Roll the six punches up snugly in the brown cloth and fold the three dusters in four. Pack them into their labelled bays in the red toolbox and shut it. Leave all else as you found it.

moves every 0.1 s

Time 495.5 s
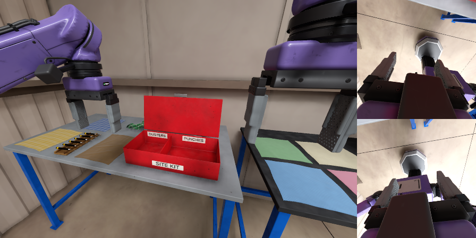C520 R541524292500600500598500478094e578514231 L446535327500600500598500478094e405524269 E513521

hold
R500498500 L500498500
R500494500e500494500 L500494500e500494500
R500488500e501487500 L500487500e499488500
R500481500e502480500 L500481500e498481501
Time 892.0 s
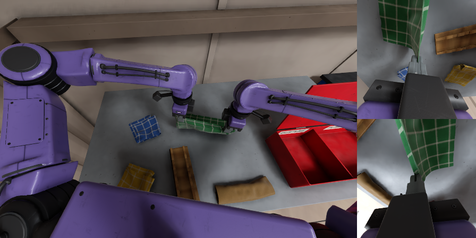C556 R551621317500600501523499597002e618550269 L502615326500600500477500403002e421543311 E509556

R495514478 L494516476
R496512481 L495514479
R497510485 L495511483
R498507490 L497508488
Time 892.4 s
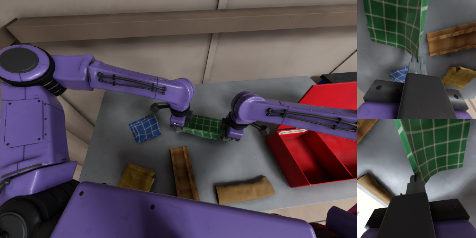C556 R550625310500600501523499597002e620552267 L500620319500600500477500403002e419543311 E509556

R499505493 L498505493
hold
L499501498
L499500499
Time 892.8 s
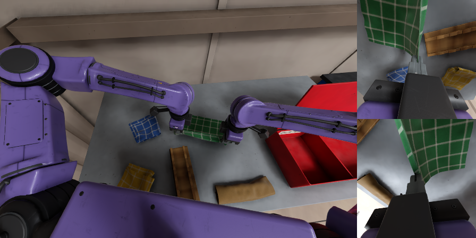C556 R549627308500600500523499597002e620552267 L500622317500600500477500403002e419543311 E509556

hold
hold
R500501501499500500500 L500500502
R501501503 L501501504499500501500
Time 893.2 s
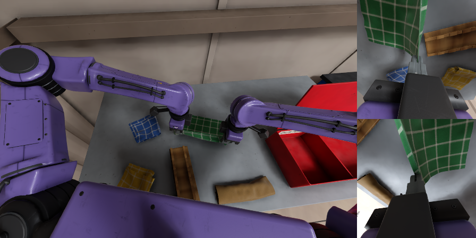C556 R549627308500600500523500597002e620552267 L500622317500600500477500403002e419543311 E509556

R502503505497500501500 L502502509498500501500e503507504
R504504508496500501500 L504503513497500501500
R505506512494500501500 L505505518495500501500
R505507515493500501500 L506506522494500501500
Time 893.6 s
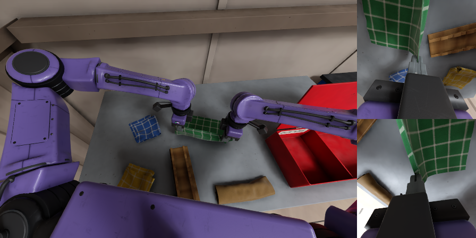C556 R550629312499600494524506597002e619553269 L501623322499600495477495403002e421546313 E509556

R506508517492499502500 L507507524493500502500
R506508517492499502500 L508508526493500502500
R507508517491500502500e492509513 L508509526492500502500
R507508518490500502500 L507509526492500502500
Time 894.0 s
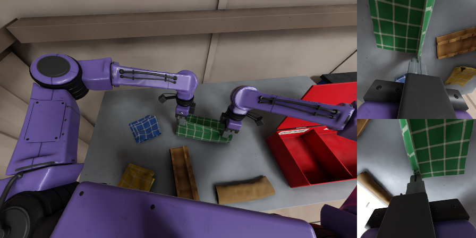C556 R553631318496598483523518596002e616555273 L504626331496599485477485404002e427550316 E509556

R506509518489500502500 L507511525491500502500
R506510518489500503500 L507513524491500502500e523520507
R506511517489500503500 L507515523491500502500
R506513516489500503500 L506517522491500502500
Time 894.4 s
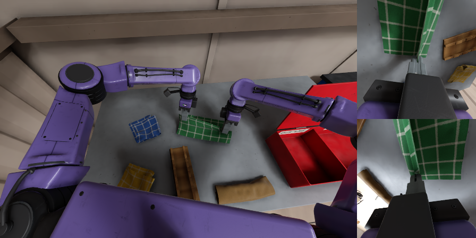C556 R555635324492595469522532592002e612558279 L507631340494596473478473406002e436557318 E509556

R505514515488500502500 L505519520491500502500
R505515515488500502500 L505521519491500502500
R504516514489500502500 L504522517493500502500
R504516512490500502500 L504522514494500502500
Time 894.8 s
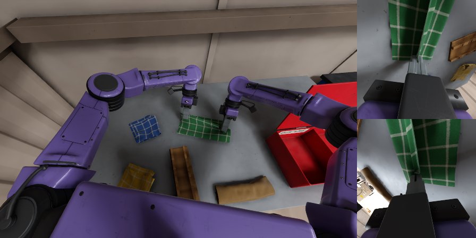C556 R556640329489589456521545587002e605563286 L508638346492593463478462410002e447565319 E509556

R503514508492500502500 L503520511495500502500
R502511506495500501500 L502517508496500502500
R501508503497500501500 L501512505497500501500
R501505502 L500507503
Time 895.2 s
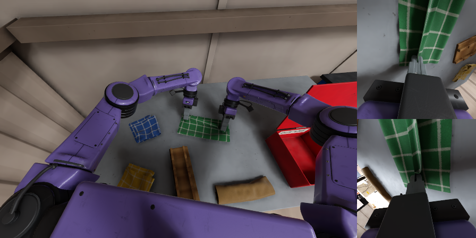C556 R557645332487585449520553583002e599567290 L509644349490590458479456413002e455572318 E509556

L500503502
hold
hold
hold
R501500501501500499512 L500500501501500500512
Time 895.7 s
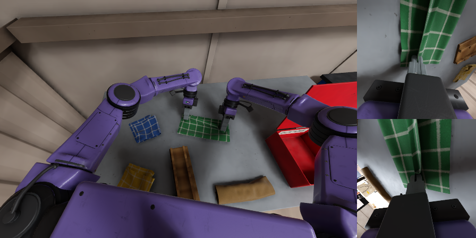C556 R557645332487585449520553583002e599568291 L509645350490590458479456412002e456573317 E509556

R501500503502500499500 L500500502
R502500505504500499500 L501500504503500499500
R503500508507499498500e506499495 L502500505505500499500
R504500511511499497500 L502501508508500498500
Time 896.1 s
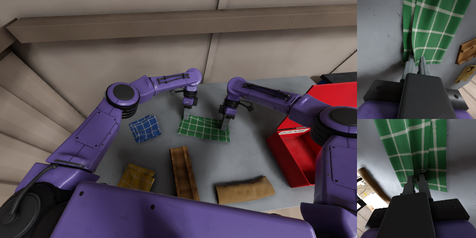C556 R558645334489588453520548585014e600567290 L510645351490591461479460411014e456572318 E509556

R505501513513500497500 L502501509510500498500
R506501514515500497500 L502501511512500497500
R506502515515500497500 L503501510512500497500
R507501516515500496497 L502501511512500497500e486493502
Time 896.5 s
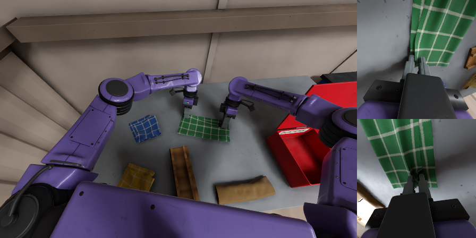C556 R560645339493595469522532592014e604565287 L510645355493596474478473406014e452569318 E509556

R507501517514500497493e508498494 L503501511512500497500e488495502
R507500517513500497500e507500495 L503500512511500497500e489495501
R506499516512500497509 L503499511511500497500e491493501
R504493515512499497500 L502492508511499497500e487489501
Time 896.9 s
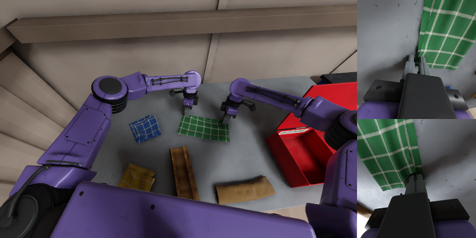C556 R562646345497599485523515596015e606565285 L512646359497599488477487403014e448567319 E509556

R501486512512497497500 L501486504510497498500
R499479508510494498500 L500479500508495498500
R497476505508492499500 L499476497506493499500
R496477504504488499500 L498477493503490499500
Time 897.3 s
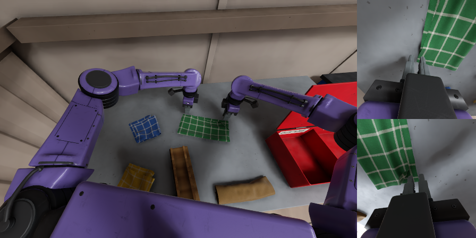C556 R562639349500600499517502599014e608562283 L512639360499600499482499402014e443561319 E509556

R493480504502485499500 L498480490501486499500
R492483504501483499500 L498484486500484500500
R491486503500482500500 L498487483500482500500
R491489502500482500500e496501503 L499489480500482500500e492486497
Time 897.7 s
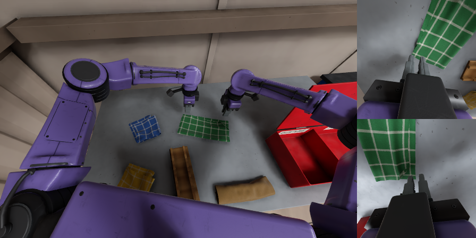C556 R560633350501600501496499600014e607559283 L511633355500600501502501400014e440553317 E509556

R492492502500482500500e496503504 L498491479500482500500e492486496
R491494502500482500500e496503504 L498493479500482500500
R491495502500483500500e496503504 L498495479499482500500
R491496501500483500500 L499496478499482500500
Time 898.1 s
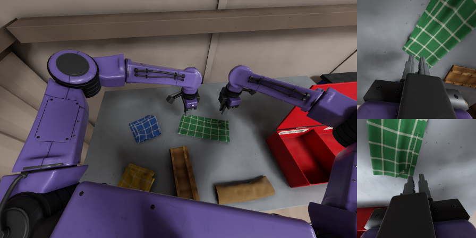C556 R556630351500600500473500596014e606560285 L510630347500600501525501403014e437548316 E509556

R492497501500484500500 L499497479499483500500
R493498501500486500500 L499498481500485500500
R494499500500489500500 L499499485499488500500
R495500500500492500500 L499500489499491500500
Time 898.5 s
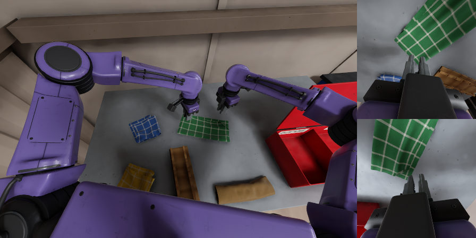C556 R554629352500600500456500590014e605561286 L510629340500600501544501410014e437543314 E509556

R497500500500495500500 L500500493499495500500
hold
L500500499500499501500
hold
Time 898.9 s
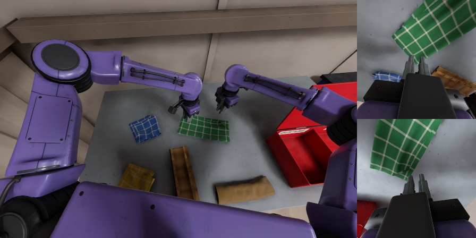C556 R553629351500600500452500588014e604561286 L510629339500600500548500412014e437542314 E509556

hold
hold
R499500500500499500495 L500499500500499500528
R500500499499498500500 L501499499500498499500
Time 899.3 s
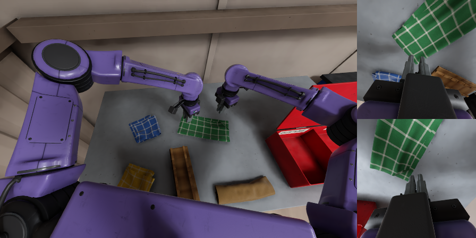C556 R553629351500600500452500588008e604561286 L510629339499600500549500413015e437542314 E509556

R500500497499496500500 L502500499501495499500
R501500495499494501500 L504500498501492499500e502500500
R501500494499491501500 L505500497501488500500
R501500493499489500500 L507500497501486499500
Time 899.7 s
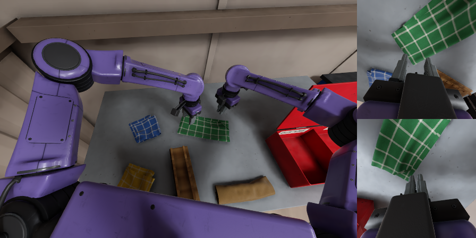C556 R553629350500600499444501583008e605561286 L512629338500600501558501419042e438541313 E509556

R501500492499488500503 L507501497502484499500
R501500491498487500503 L508501497502483499500
R501500491498487501496 L508500496502483499500
R500501491498486501500e504504497 L508500497502482499500
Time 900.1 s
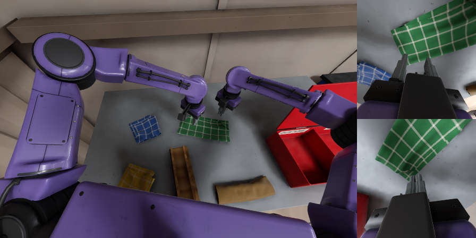C556 R554629347500600497431502573005e607561285 L514630337501600504574502433042e442538312 E509556

R500501491498487501500e504507498 L508501497502483499500
R500501491498487500500 L508502497502483499500e510494496
R501501491498487500500 L508502496503483499500e511494496
R501502491498487501500 L508502496503483498500
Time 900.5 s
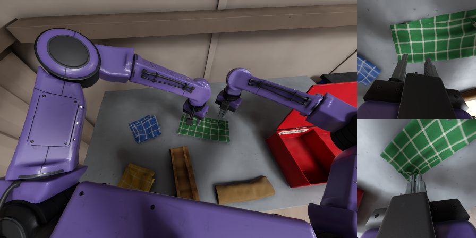C556 R554630343500600494420503560005e608564284 L517630335501600507587503452042e446535310 E509556

R500502491497487501500 L509502496503483498500
R499503490497487501500 L509503497503483498500
R499503491497487501500 L509504496504483499500
R500504491497487502500 L508504496504483499500
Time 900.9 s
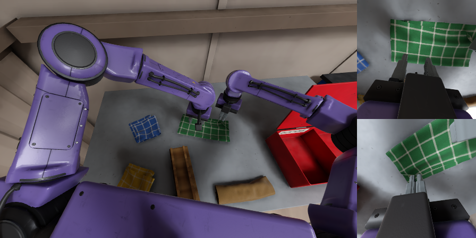C556 R554631340500600491411504545005e609565283 L521631334501599512596502472042e451532308 E509556

R500504491496488503500 L509505495505483499500
R499505490496488503500 L509505495506483498500e519493490
R497507490495488503500 L510508495507484498500
R496509490494488503500 L510510494507485498500
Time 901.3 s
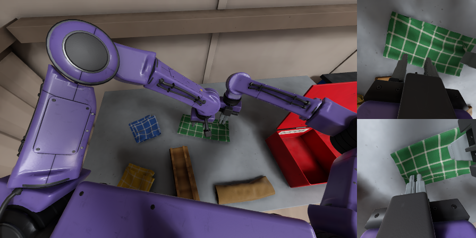C556 R553633337498599485405502531005e610566283 L524634333500598519600502494042e459530304 E509556

R494512491492491505500 L511514493508489498500
R493514493491494505500 L510516493509492498500
R492518494490497505500 L508520494509496499500e526502488
R491519495490498503500 L506521496508499500500e519509496
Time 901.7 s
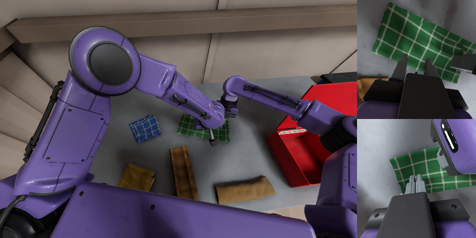C556 R551638334494597475403500523005e607570285 L527639330499596529600500503042e469529298 E509556

R492519496492500502500 L503521498506500500500e510514504
R494517498495500501500 L502518499e504514508
R498513499 L500513500502500500500e500512509
R499509500499500500500 L500509499e498510509
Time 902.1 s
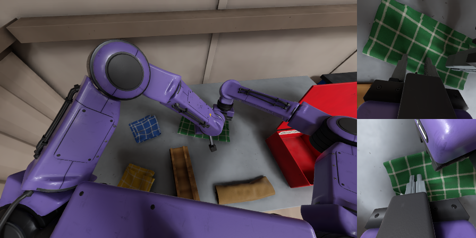C556 R549645333492594467403500523005e604573287 L528647330498594534600501503042e472534300 E509556

R500506500 L500505499e496508507
R500504500 L500504499e496507506
Le497506505
hold
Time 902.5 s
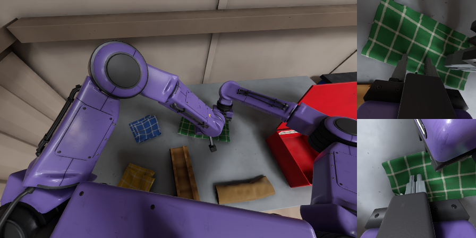C556 R549646333492594467403500523005e604574288 L529647330499594535600500503042e471536303 E509556

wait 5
R501500501
hold
hold
hold
hold
R501501501
R502502501
R504503502
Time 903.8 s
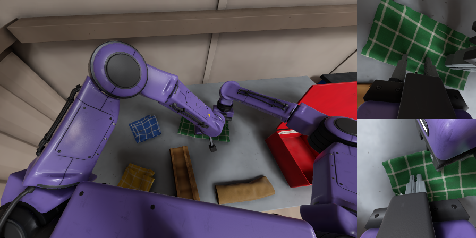C556 R549646333492594467403500523005e604574288 L529647330499594535600500503042e470536303 E509556

R507502503
R510501505
R512501506
R512501506
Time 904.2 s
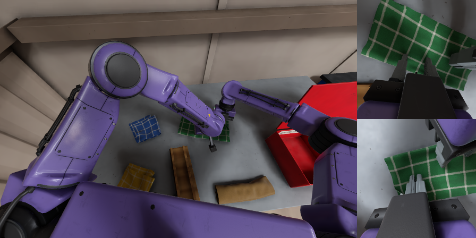C556 R552647335492594467403500523005e604575287 L529647330499594535600500503042e470536303 E509556

R512501506
R513501506e503505497
R513501506e503504497
R513501505
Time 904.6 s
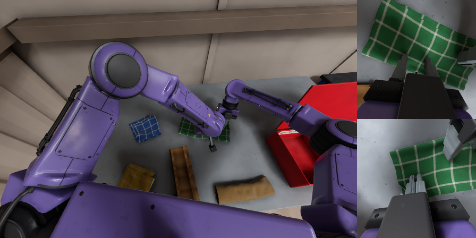C556 R557647337492594467403500523005e605576286 L529647330499594535600500503042e471536303 E509556

R513501506
R513501506
R513501506
R513501506
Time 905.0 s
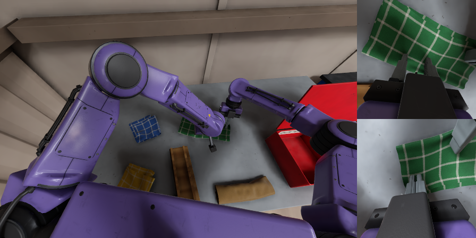C556 R561647339492594467403500523005e606576286 L529647330499594535600500503042e471536303 E509556

R513501506
R512501506
R511501505
R509501504
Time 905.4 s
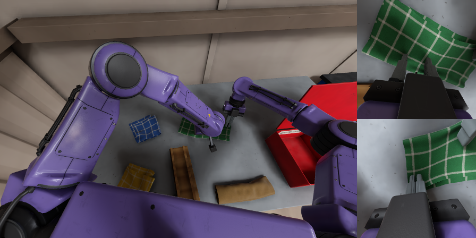C556 R566647341492594467403500523005e606575286 L529647330499594535600500503042e471536303 E509556

R507501503
hold
R502501502
R501501501
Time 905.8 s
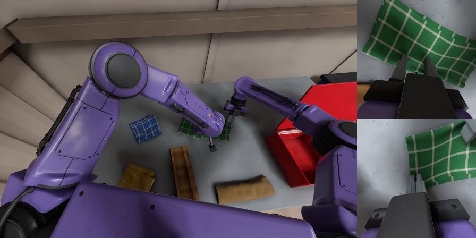C556 R567647341492594467403500523005e606575286 L529647330499594535600500503042e471536303 E509556

hold
hold
R501500501501500500537 L499503500
R501498501 L499501500499500500500
R500493500502500500500 L499497499498500500500
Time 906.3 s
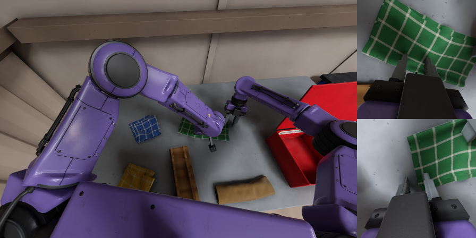C556 R567646341492594468403500523042e606575285 L528647330499594534600500503042e470536303 E509556

R499489500503500499500 L499492499497501500500
R498485500505500499500 L499486498496501500500
R496484502507500498500 L499483496494501500500
R487488505509500498500e503496498 L500486494491503500500
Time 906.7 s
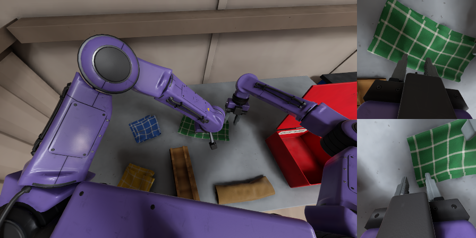C556 R567642341493596473403500523042e609572283 L528643329499595530600500502042e467534304 E509556

R476492508510500498500e498498502 L501490493489505501500
R468497511509500498500e490499509 L502495493489507501500
R464498512507500498500e485498512 L502496493490508501500
R464499512505500499500e480500516 L502498492492509501500
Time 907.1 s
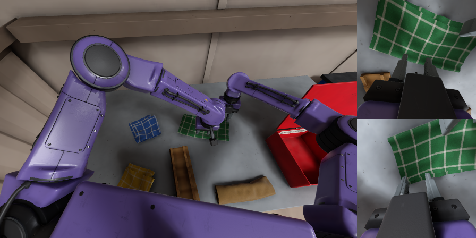C556 R555639345497599485403500523042e606571286 L529639326500599516600501493042e461537307 E509556

R464499511505500499500e480500515 L501498493493509501500
R466500511504500499500e479500514 L502500494493509500500
R467500510504500499500e479501513 L501500495494508500500
R472499509 L501500495495507500500
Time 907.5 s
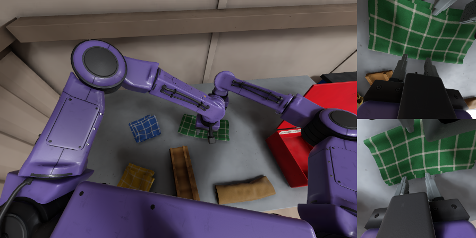C556 R543639349498599489403500523042e598571291 L529639324501600507598500482042e458540310 E509556

R477500507503500500500 L501500496496505501500
R485500505 L501500497497504501500
R490500503 L501500498
L501500499499501500500
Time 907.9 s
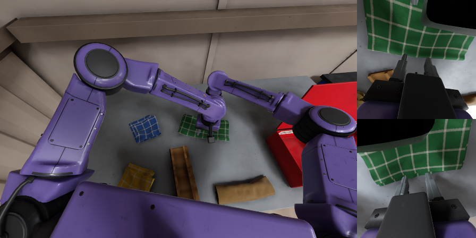C556 R537639351498600491403500523042e593571294 L530639323500600504597501477042e458542311 E509556

hold
hold
R500500500
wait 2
R500501500 L500501500
R500502500 L500502500
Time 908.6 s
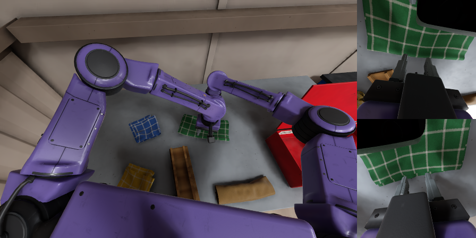C556 R537639351498600492403500523042e593571294 L530639323500600503597500477042e458542311 E509556

R500505499499500500500 L500504500
R500507499 L500507500
R501510499498500500500 L500510500
R501511499 L500512500
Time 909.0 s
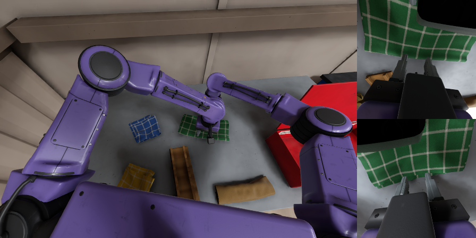C556 R537642351498599490403500523042e593572294 L530642323500600503597500477042e458543312 E509556

R501513499498500501500 L500513500
R501513499498500501500 L500513499e502509503
R501512499 L500511499
R501509499499500500500 L500509500
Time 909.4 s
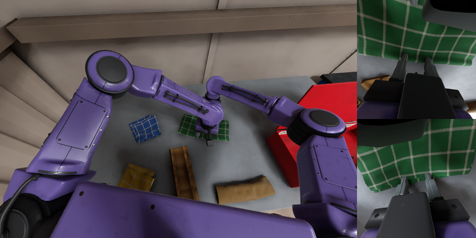C556 R537647350497599488403500523042e592575294 L530647323500600503597500477042e459546312 E509556

R501506500499500500500 L500506500
R501504500 L500504500
hold
hold
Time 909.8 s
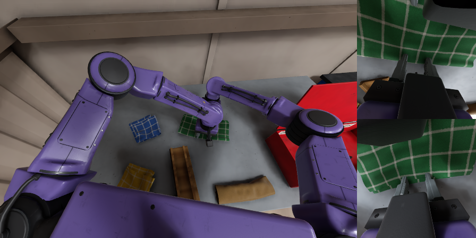C556 R538648351497599487403500523042e592575295 L530648323501600504597500477042e460547313 E509556

R501503500500500500497 L500501500500500500497
hold
R500503499500500500497 L500501500500500500497
L500501500500500500497
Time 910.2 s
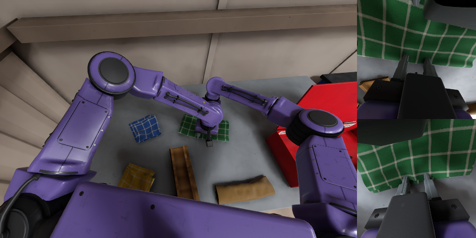C556 R538648351497599487403500523036e592575295 L530648323501600504597500477037e460547313 E509556

R500503500499500500497 L500501500500500500497
L500501501500500500497
R500503500499500500497 L500501501499500500497
L500501501499500500497
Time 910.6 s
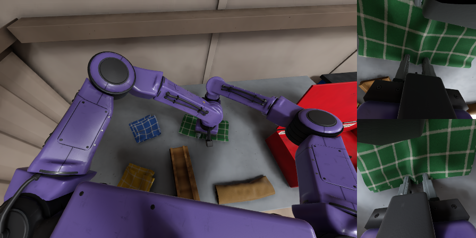C556 R538648351497599487403500523030e591575295 L530648323501600504597500477033e460547313 E509556

R500503500500500501497 L500501500500500500497
L500501500500500500497
R501503500500500500497 L500501500500500500497
L500501501500500500497
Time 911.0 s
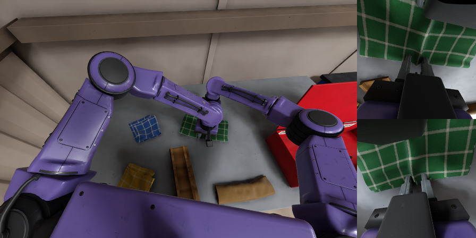C556 R538648351497599487403500523025e591575295 L530648323501600504597500477025e460547313 E509556

R500503500500500500497 L500501501500500500497
L500501501500500500497
R500503500500500500497 L501501500500500500497
L500501500500500500497
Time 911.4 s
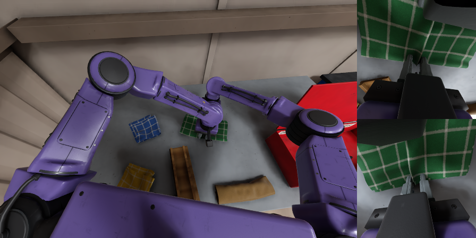C556 R538648351497599487403500523019e591575295 L530648323501600504597500477019e460547313 E509556

R500503500499500500497 L500501500500500500497
Re500506499 L500501501500500500497
R500503500500500500497 L500501501500500500497
R501503500500500500500 L500501501499500500497
